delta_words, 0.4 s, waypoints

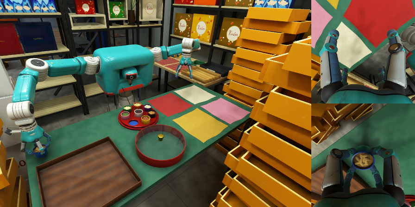R -513 595 541, 1 100 0, 63 0 77, 49, tips 0 -30 123, 31 0 123, 0 32 123, -32 0 123. L 222 438 1143, 0 100 1, -81 0 -59, 126, tips 0 73 123, 73 0 123, 0 -73 123, -73 0 123. Base. Camera 648, 2 52 85, 100 -4 0

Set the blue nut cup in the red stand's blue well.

R right 22 up 49 away 13 ccw 1 close 15t500509497i487500496m500486496r514500496 L right 0 B500500500
